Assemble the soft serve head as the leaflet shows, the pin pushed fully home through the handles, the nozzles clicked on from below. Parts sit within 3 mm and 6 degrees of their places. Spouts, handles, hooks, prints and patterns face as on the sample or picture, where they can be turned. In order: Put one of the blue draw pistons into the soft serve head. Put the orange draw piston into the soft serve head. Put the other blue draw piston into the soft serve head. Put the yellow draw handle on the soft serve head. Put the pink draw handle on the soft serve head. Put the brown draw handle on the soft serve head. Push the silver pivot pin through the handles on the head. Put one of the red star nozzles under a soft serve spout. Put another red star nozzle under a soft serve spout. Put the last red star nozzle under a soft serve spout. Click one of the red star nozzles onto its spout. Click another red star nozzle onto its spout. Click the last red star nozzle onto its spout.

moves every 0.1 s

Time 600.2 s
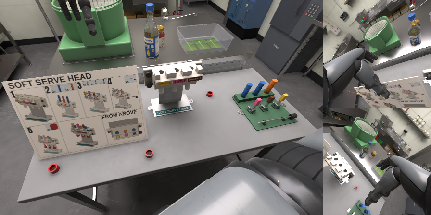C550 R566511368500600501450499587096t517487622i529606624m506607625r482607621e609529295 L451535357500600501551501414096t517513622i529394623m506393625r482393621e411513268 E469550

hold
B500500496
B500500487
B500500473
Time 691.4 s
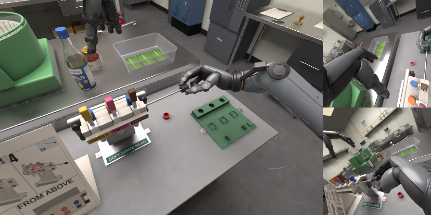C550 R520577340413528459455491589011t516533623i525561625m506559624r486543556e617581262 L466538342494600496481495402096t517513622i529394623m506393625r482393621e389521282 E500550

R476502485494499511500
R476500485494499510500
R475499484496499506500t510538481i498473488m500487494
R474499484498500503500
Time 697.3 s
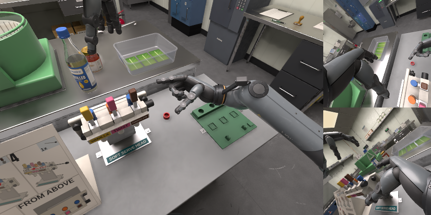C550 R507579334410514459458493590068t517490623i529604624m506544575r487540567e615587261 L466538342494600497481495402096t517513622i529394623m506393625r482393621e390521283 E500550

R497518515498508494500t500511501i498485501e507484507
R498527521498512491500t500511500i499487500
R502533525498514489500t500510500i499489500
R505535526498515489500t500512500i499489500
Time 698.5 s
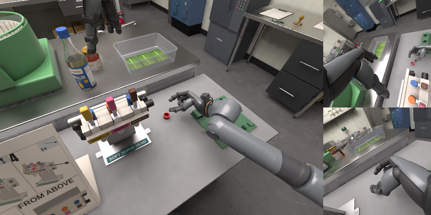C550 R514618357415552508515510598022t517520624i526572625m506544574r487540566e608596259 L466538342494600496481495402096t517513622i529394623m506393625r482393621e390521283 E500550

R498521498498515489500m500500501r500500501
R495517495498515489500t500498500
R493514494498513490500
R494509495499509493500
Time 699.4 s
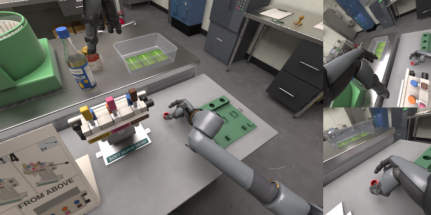C550 R511627355429567524539509592026t517517624i526575625m506544575r487540567e593611253 L466538342494600497481495402096t517513622i529394623m506393625r482393621e390521283 E500550

R498503498
R498507497
R498510497
R497511498
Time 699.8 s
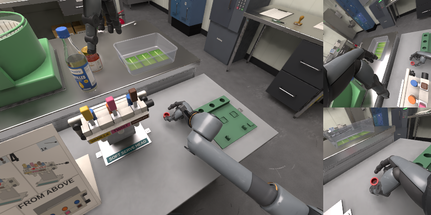C550 R511629354429567524539509592026t517517624i526575625m506544575r487540567e592612252 L466538342494600497481495402096t517513622i529394623m506393625r482393621e390521283 E500550

R498510500t500503500i500497500
R499507501t500506500i499495500
R499504500e501498501
Rt500505500i499495500
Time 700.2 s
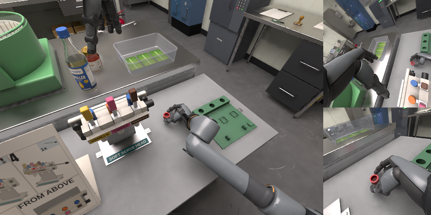C550 R510633354429567524539509592019t517522624i526571625m506544575r487540567e591612251 L466538342494600497481495402096t517513622i529394623m506393625r482393621e390521283 E500550

Rt500504500i499495500
R500500500t500504500i500495500
Rt500504500i500495500
Rt500501500i500498500
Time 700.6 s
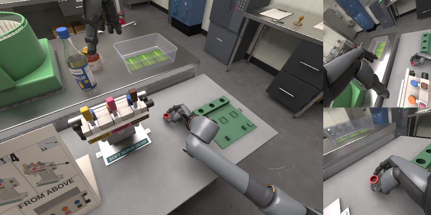C550 R510633354429567524539509592014t517525624i525567625m506544575r487540567e592612252 L466538342494600497481495402096t517513622i529394623m506393625r482393621e390522283 E500550

Rt501506499i500493498m500500498r500500499
Rt501512497i499487496m500500497r500500497
R500497500t502520494i498481493
R500493500t502521493i498480492m500500497r500500497
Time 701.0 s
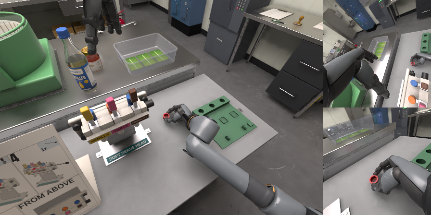C550 R510632354429567524539509592012t516526623i525565625m506544573r487540565e592612252 L466538342494600497481495402096t517513622i529394623m506393625r482393621e390522283 E500550

R501485501t503522493i498479492m500500497r500500497
R503479501m500500497r500500497
R506474503t506521494m500500497r500500497
R508474504m500500497r500500497
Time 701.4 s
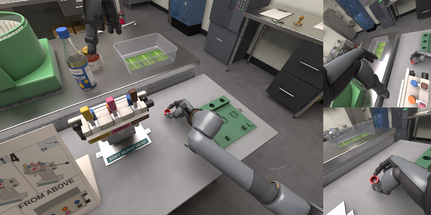C550 R511624355429566524539509592011t514527623i525565624m506544569r487540561e593611254 L466538342494600497481495402096t517513622i529394623m506393625r482393621e390522283 E500550

R506480504
R503488502m500500497r500501497
R502494501500500499500
hold
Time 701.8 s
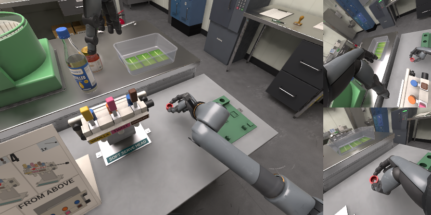C550 R513618356430567524539509592011t515527623i525564624m506544566r487541558e595609257 L466538342494600497481495402096t517513622i529394623m506393625r482393621e390522283 E500550

Rm500501498r500501499
hold
hold
B494500503
B484500508
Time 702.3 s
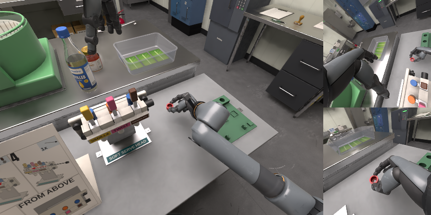C550 R513618356430567524539509591011t515527623i525564624m506545564r487542557e595609256 L466539342494600496481495402096t517513622i529394623m506393625r482393621e390521282 E500550

Rt506522493m500500499r500501499 B472500516
B462499524
R499497496 B453498530
R498499498 B446498532
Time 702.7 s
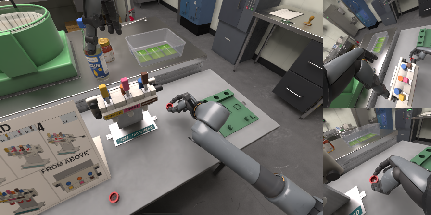C550 R513618356430567524539509592011t515527623i525565624m506545563r486543556e596609258 L466538342494600496481495402096t517513622i529394623m506393625r482393621e391521287 E500550

B440498533
B436497534
B434497535
B435497533
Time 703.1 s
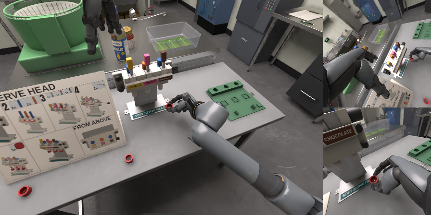C549 R513618357430567524539508592011t515527623i525565624m506545563r486543556e595609259 L466538342494600497481495402096t517513622i529394623m506393625r482393621e391522288 E500550

B438497530
B442498528
B449498523
Rt507522493 B457498520
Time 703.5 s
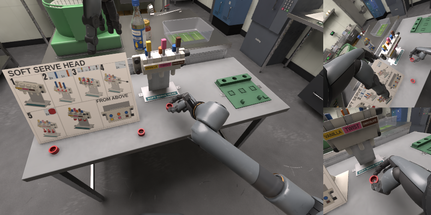C549 R513618357430567524539508592011t515527623i525565624m506545563r486543556e595609259 L466538342494600497481496402096t517513622i529394623m506393625r482393621e390522287 E500550

B466499516
R501501502 B477499509
L501501503 B489499504
hold
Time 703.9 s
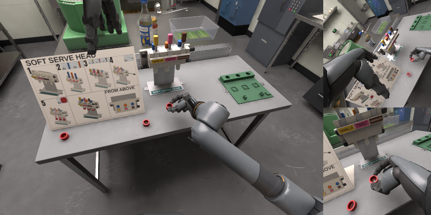C549 R513618357430567524539508592012t518527623i525565624m506545563r486543556e595609258 L466538342494600497481496402096t517513622i529394623m506393625r482393621e390522284 E500550

hold
hold
hold
hold
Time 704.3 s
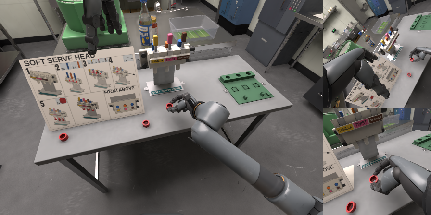C550 R513618357430567524539508592012t518527623i525565624m506545563r486543556e595609257 L466538342494600497481495402096t517513622i529394623m506393625r482393621e390522283 E500550

hold
hold
Rt503522493
hold
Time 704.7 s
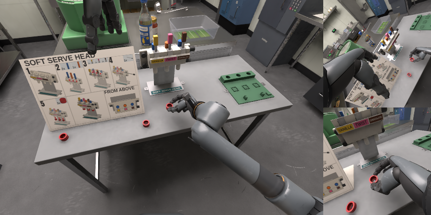C550 R513618356430567524539509592012t517527623i525565624m506545563r486543556e595609256 L466538342494600496481495402096t517513622i529394623m506393625r482393621e390521282 E500550

B500500500
R499499501500502500500
R498498504500504500500
R495497508500508500500
